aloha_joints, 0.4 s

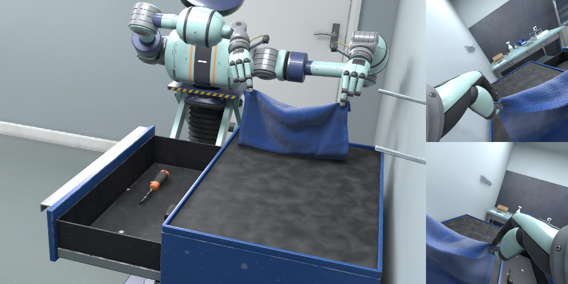R joints 121 -11 -93 83 -123 73 -74, 522 269 343, 36 35 -87, 92 3 39, 0, tips 16 38 124, 19 54 125, 7 45 62, -10 43 55. L joints 123 88 -92 96 89 -63 11, 528 535 344, 34 -8 -94, -94 -2 -33, 0, tips 17 -40 122, 17 -58 124, 7 -45 63, -10 -43 55. Torso joints 321. Camera 1979 574 779, -89 -25 -38, -29 96 6
[2.146, 1.540, -1.609, 1.669, 1.560, -1.103, 0.184, 0.00, 0.017, -0.040, 0.122, 0.017, -0.058, 0.124, 0.007, -0.045, 0.063, -0.010, -0.043, 0.055, 2.104, -0.196, -1.620, 1.443, -2.145, 1.268, -1.288, 0.00, 0.016, 0.038, 0.124, 0.019, 0.054, 0.125, 0.007, 0.045, 0.062, -0.010, 0.043, 0.055, 0.321]

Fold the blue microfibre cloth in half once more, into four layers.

[2.042, 1.458, -1.689, 1.572, 1.556, -0.917, 0.170, 0.00, 0.017, -0.053, 0.117, 0.018, -0.042, 0.118, 0.007, -0.045, 0.063, -0.010, -0.043, 0.056, 1.929, -0.214, -1.626, 1.327, -2.304, 1.228, -1.383, 0.00, 0.017, 0.056, 0.117, 0.020, 0.037, 0.117, 0.007, 0.044, 0.063, -0.010, 0.043, 0.056, 0.321]
